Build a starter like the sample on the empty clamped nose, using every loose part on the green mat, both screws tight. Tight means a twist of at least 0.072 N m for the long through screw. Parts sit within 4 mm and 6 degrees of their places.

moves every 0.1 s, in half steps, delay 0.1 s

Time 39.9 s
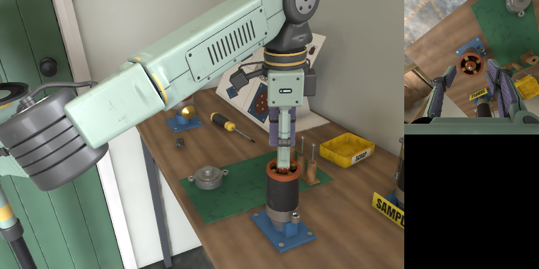C527 R528575385500600500517500599053e453542342

R438498576
R430512583
R429522586
R432532585
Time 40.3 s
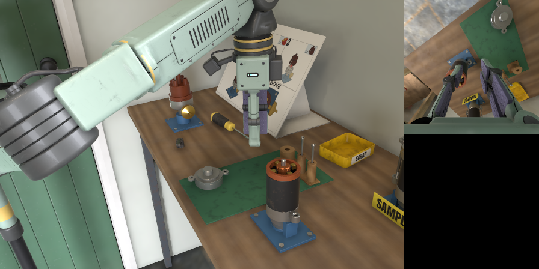C527 R514576400500600499517501599036e451540342

R432542583e505498505
R438552576e507500506
R443566569
R452578559
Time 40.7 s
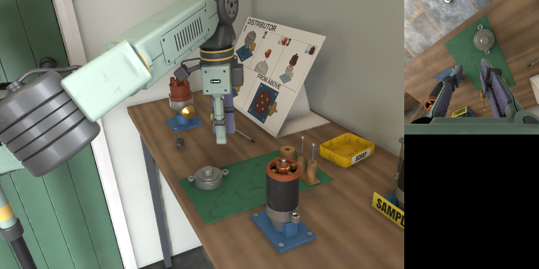C527 R501585417500600499517501599036e452540343

R464584543
R478580526
R491560510
R497538503
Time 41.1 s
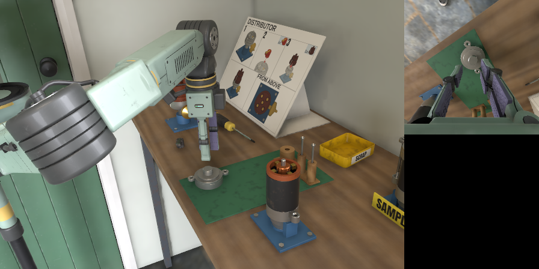C527 R494600425500600499517501599036e456544344

R500516500
hold
hold
R500514500
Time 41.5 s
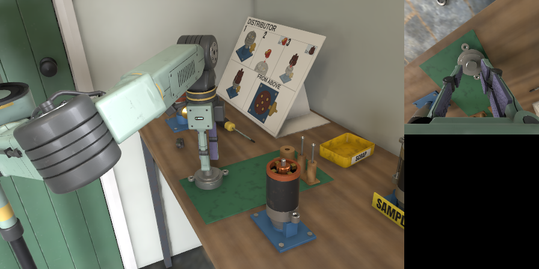C527 R494605425500600500517500599036e456546343

R500528500
R500530500
R500522500
R498512500
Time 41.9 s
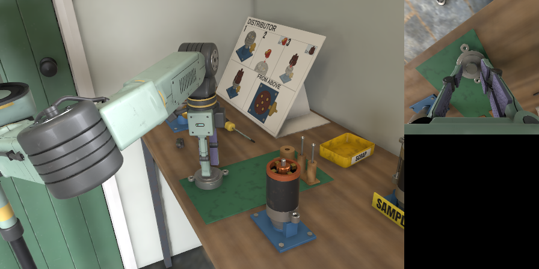C527 R494610425500600500517500599036e457548343

hold
R500500500
R500500500500502500464
hold
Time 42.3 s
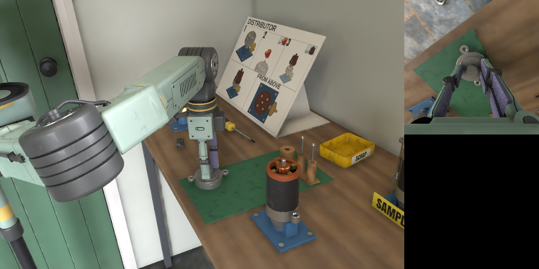C527 R494611425500600500517500599036e457549343

R500500500500500500500
hold
hold
hold
